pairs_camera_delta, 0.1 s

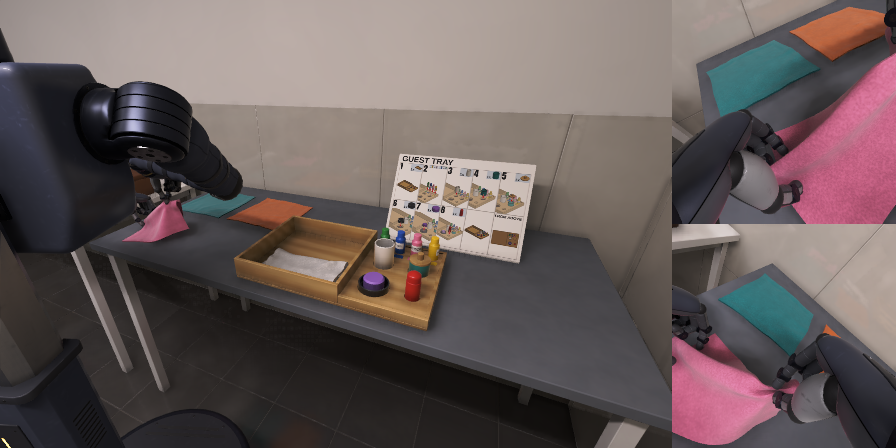R -580 -85 1100, -5 87 49, 26 -46 85, 0, tips 13 39 124, 21 53 125, 6 45 62, -10 43 56, -22 42 51. L -708 -14 1209, 33 92 21, -57 37 -74, 21, tips 15 -21 124, 15 -70 126, 7 -43 74, -10 -40 66, -21 -39 59. Base. Camera 534, -2 -90 -43

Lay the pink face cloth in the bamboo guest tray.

R: position x=+0 y=+0 z=+0 thumb thumb_x=+4 thumb_y=+17 thumb_z=-6 index index_x=-1 index_y=-14 index_z=-6 ring ring_x=+0 ring_y=+0 ring_z=+0 little little_x=+1 little_y=-1 little_z=+0 | L: position x=+0 y=+0 z=+0 grip=-6 thumb thumb_x=+0 thumb_y=-3 thumb_z=+0 index index_x=+0 index_y=+6 index_z=+0 middle middle_x=+0 middle_y=+0 middle_z=-1 ring ring_x=+0 ring_y=+0 ring_z=+0 little little_x=+0 little_y=+0 little_z=-1 | base forward=+0 left=+0 turn_left=+0.0
